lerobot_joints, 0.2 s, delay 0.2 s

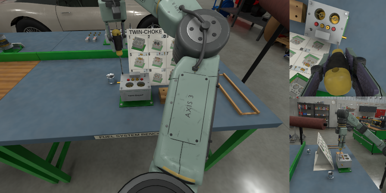R joints 13 124 -82 65 119 -110 27, 717 238 1120, 0 0 -100, -53 85 -1, 31. Torso joints 600. Base. Head 13 45. Camera 235 18 1333, 69 15 -70, 22 -98 0
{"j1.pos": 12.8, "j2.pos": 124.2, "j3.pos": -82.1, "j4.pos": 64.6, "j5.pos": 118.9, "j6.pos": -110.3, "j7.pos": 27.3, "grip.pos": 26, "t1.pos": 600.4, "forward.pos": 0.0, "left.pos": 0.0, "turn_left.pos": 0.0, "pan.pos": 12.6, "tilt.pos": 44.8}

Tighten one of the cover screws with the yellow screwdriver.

{"j1.pos": 13.0, "j2.pos": 124.1, "j3.pos": -82.2, "j4.pos": 64.5, "j5.pos": 119.0, "j6.pos": -110.3, "j7.pos": 51.8, "grip.pos": 19, "t1.pos": 600.2, "forward.pos": 0.0, "left.pos": 0.0, "turn_left.pos": 0.0, "pan.pos": 12.6, "tilt.pos": 44.8}
